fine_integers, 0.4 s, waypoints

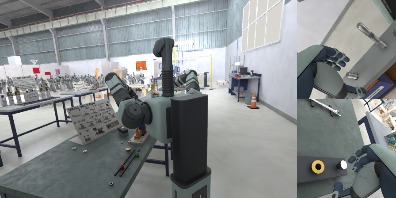R 595 -339 132, 0 0 -100, 100 -10 0, 29, tips 13 10 91, 13 68 91, 5 37 63, -8 33 56. L 435 -30 179, 3 -2 -100, 76 65 1, 58, tips 12 -4 105, 17 -75 105, 3 -75 106, -11 -75 103. Base. Camera -604 525 518, 84 -51 -19, -53 -85 -6
59455,-33851,13172,-23256,-21077,-12,2948,1291,1040,9067,1286,6831,9126,513,3667,6264,-844,3320,5551,43456,-3007,17872,13010,28219,-20,5798,1230,-428,10451,1746,-7514,10546,347,-7457,10567,-1099,-7469,10256,0,0,0

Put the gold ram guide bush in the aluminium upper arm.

61993,-31660,7772,-22921,-21492,-56,2944,1235,1002,9080,1276,6819,9100,487,3670,6283,-847,3408,5560,44394,2295,22872,8657,29865,-106,5401,1232,-520,10463,1771,-7388,10548,315,-7307,10567,-1099,-7282,10256,-24,-38,-5
